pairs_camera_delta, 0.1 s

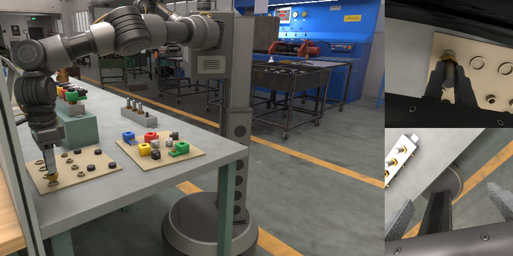R -255 -408 1424, 0 94 33, -13 -33 94, 110. L -381 106 732, 0 94 33, -62 -26 74, 16. Base. Camera 1253, 0 -94 -33

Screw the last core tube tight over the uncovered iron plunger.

R: position x=+0 y=+0 z=+1 rotation rx=+0.0 ry=+0.0 rz=+0.0 | L: position x=+12 y=-23 z=+23 rotation rx=+0.0 ry=+7.9 rz=+2.8 grip=-16 | base forward=+0 left=+0 turn_left=+0.0
